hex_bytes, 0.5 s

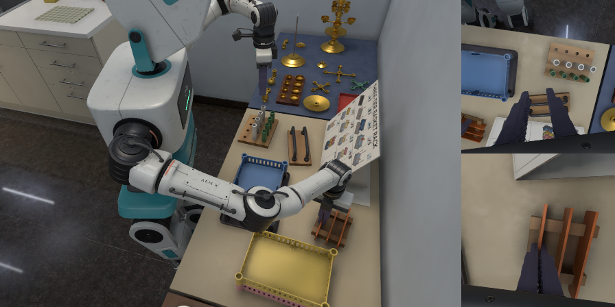R 268 940 551, 0 100 0, 88 0 -48, 3. L 79 639 910, 0 100 -1, 3 1 100, 29. Base. Camera 969, -4 73 68, 100 5 0

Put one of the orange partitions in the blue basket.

7FF7D95517F9805708FF5800800800800800800C50800800800
